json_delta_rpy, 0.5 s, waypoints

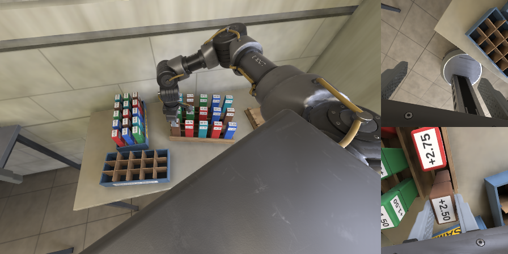R 517 -222 986, 0 -1 -100, -79 61 -1, 31. L 431 330 1237, 0 0 -100, 0 -100 0, 110. Base. Head -35 57. Camera 108 -40 1618, 44 -31 -84, -57 -82 0

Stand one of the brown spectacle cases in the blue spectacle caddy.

{"right": {"position": {"x": -2.6, "y": 39.3, "z": 104.2}, "rotation": {"roll": 0.0, "pitch": -0.2, "yaw": -12.5}, "grip": 0.22}, "left": {"position": {"x": -0.5, "y": 0.3, "z": 0.1}}}
